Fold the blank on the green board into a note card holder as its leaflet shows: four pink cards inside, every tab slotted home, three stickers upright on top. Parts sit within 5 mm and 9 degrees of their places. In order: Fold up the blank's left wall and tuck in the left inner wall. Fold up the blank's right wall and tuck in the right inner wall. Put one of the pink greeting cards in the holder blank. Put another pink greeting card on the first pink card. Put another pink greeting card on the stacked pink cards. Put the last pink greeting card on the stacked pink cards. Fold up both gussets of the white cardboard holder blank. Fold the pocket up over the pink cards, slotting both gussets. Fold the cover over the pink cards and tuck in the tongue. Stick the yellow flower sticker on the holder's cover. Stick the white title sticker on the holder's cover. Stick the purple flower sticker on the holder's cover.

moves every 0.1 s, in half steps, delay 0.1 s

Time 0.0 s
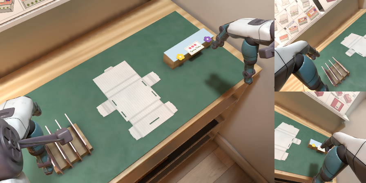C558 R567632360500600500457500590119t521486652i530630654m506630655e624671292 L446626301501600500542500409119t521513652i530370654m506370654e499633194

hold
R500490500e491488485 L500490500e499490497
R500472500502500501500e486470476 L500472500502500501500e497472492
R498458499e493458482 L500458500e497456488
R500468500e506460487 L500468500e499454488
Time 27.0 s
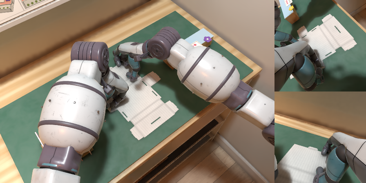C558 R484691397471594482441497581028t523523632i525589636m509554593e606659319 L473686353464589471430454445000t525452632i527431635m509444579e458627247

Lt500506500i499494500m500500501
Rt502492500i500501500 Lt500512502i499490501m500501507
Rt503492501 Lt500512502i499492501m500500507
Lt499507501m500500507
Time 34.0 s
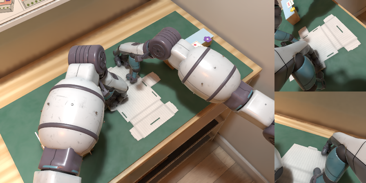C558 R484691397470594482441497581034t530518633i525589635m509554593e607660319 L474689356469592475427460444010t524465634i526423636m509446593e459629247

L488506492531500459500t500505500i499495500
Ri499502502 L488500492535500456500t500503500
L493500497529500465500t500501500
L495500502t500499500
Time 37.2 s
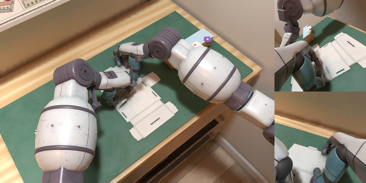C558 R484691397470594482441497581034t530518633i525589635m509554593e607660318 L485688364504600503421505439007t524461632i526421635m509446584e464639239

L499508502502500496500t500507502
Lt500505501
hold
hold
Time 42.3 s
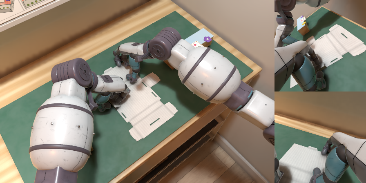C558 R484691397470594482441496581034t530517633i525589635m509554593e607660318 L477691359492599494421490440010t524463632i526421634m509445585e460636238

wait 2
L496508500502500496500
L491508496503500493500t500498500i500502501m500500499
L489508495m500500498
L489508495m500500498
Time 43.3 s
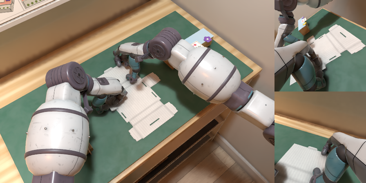C558 R484691397470594482441496581034t530517633i525589635m509554593e607660318 L475691357495600495421493439006t524461632i527423634m509445583e459636236

L497502501t500501501i500498501m500500508
Lt500502501i500497502m500500508
Li499497502m500500508
L499504502i499497502m500500504
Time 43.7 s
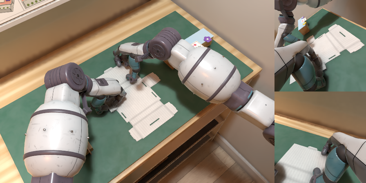C558 R484691397470594482441497581034t530517633i525589635m509554593e607660318 L475691357495600495421493439006t524461633i527423634m509446588e459636236

Ri499503502 L499506502503500499500t500502500i499497501
L497506501506500492500t500503500i499495500
L495508498510500487500i499495500
L497508501510500487500e501510483
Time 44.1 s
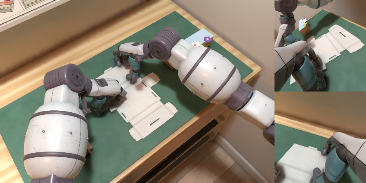C558 R484691397470594482441497581034t530517633i525589635m509554593e607660318 L475691357497600497421496439010t524463633i526420636m509446592e459637234

L502508505507500490500i500499500
L503504508501500498500t500497499i500503499m500500499
L506502507495500507500t500496499i501505498m500500496
L504500506491500511500t500500501i500501500m500500501
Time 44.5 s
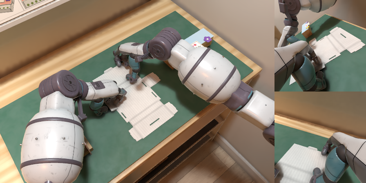C558 R484691397470594482441496581034t530517633i525589635m509554593e607660318 L475692357503600502421504439012t524464633i526417635m509446592e460638233

L503500503490500513500t500503501i500503501
Lt500502501i500500501
L499502502497500503500t500498499i500503499m500500498
Lt501495498i501503498m500501496
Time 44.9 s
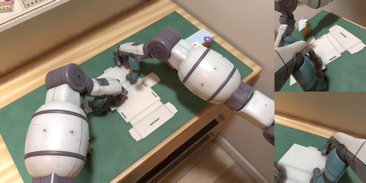C558 R484691397470594482441496581034t530517633i525589635m509554593e607660318 L476691358496600497421495439011t524464633i526421635m509446593e459636235

Lt500499500i500501500m499500500
Li500499501
Lt500499500i500501500m500499501
Li500502499m500500497
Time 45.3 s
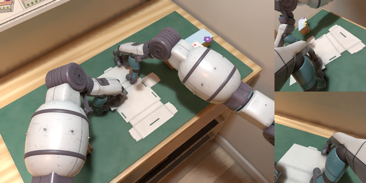C558 R484691397470594482441496581034t530517633i525589635m509554593e607660318 L476691357495600496421494439008t524462633i526422635m508446592e459636236

L498504504498502504500t500497499i500503499m500500496
L498502504495502507500m500500496
L499502502495502507500m500500496
L501502503496500505500i500502500m500500496
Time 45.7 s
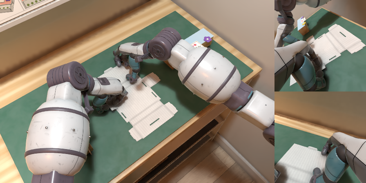C558 R484691397470594482441496581034t530517633i525589635m509554593e607660318 L475691357493600495420491440006t524461633i526423634m508446588e459635237

L501502503497500503500t500498499m500500496
Lt500497499i500502500
Lm500499498
Li500502500
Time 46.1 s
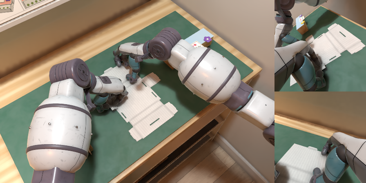C558 R484691397470594482441496581034t530517633i525589635m509554593e607660318 L476691357490599493421488440005t524461632i527424634m508446583e459634238

hold
hold
L499504502497500503500t500497499i500502499
L499504502495500507500m500500501
L501504503494500508500
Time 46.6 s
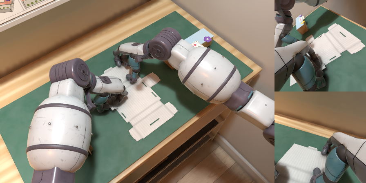C558 R484691397470594482441496581034t530517633i525589635m509554593e607660318 L476691357490599492421487440005t524460632i527424635m508445582e459634238

Ri499504501 L501504503494500508500m500501502
L502504505494500508500
L504504506495500507500
L504504506
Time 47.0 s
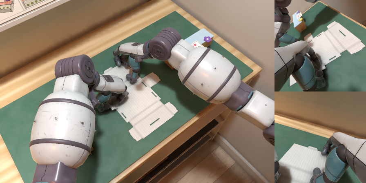C558 R484691397470594482441496581034t530518633i525589635m509554593e607660318 L476691357484598488422480441005t524460633i527425634m508446584e459633241

Rt499496500 L504504506t501496499
Li500501500
Ri499502502
Li500501500
hold
Lt500497499
L499504502502500496500t500499500
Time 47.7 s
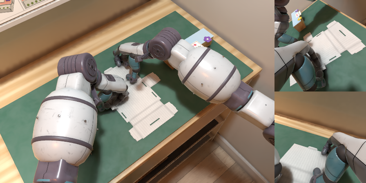C558 R484691397470594482441496581034t530517633i525589635m509554593e607660318 L476691358482598487422478441005t524461633i527426634m508446584e459633242

L494504499503500493500t500501500i500499500
L492506499510500487500
L490508498515500480500t501500500
L493510497518500473500t500501500
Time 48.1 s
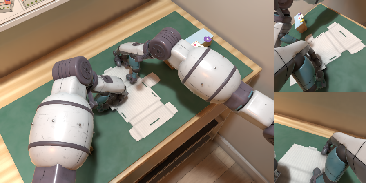C558 R484691397470594482441496581034t530517633i525589635m509554593e607660318 L476691358489599492421487440006t524462633i527425634m508446584e459634239

L493510497518500473500t500501500i500499500
Ri500502501 L494510499514500484500t500502500i500498500
L499508502505500493500t500499500i500500501
L504506506t500499500i500501501
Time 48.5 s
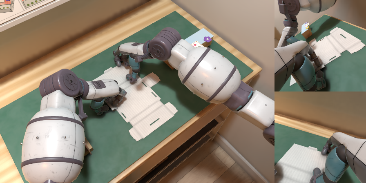C558 R484691397470594482441496581034t530517633i525589635m509554593e607660318 L476692357504600503420505440008t524463633i527423633m508446584e460638233

L505504509499500502500t500498501i499498502m500500509
L505500509498500504500t500499500i500499501m500500508
L507498510496500505500t500495498i500502499m500500504
L507500510495500507500m500500497
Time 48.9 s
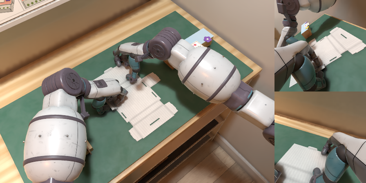C558 R484691397470594482441497581034t530517633i525589635m509554593e607660318 L477692358502600502420503440008t524463634i526422635m508446592e460638234

L508500508495500507500t500493497i500505498
L508500508495500507500t500493498m500500496
L506500507496500505500i501503499m500500496
Ri499501501 Lt501493498i501503499m500500496
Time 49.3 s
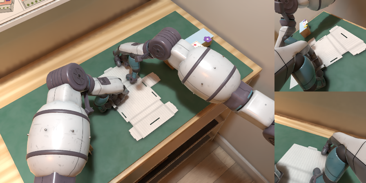C558 R484691397470594482441497581034t530517633i525589635m509554593e607660318 L478691359498600499420497440002t524460632i527427633m508446587e460637236

Lt501493498i501503499m500500496
Lt501493497i500504499
Lt500500501i499496503m500499508
Lm500501509
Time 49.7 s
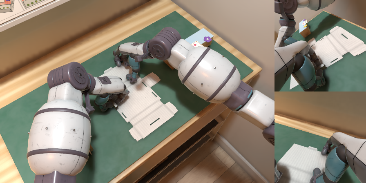C558 R484691397470594482441497581035t530517633i525589635m509554593e607660318 L478691359497600498420497440000t524457632i528429633m508446583e460637237

Li499495503m500502506
Lt500500501i500499501m500499503
Li500504500m500499502
Ri499501502 L497502501501500498500t500499500i501506499
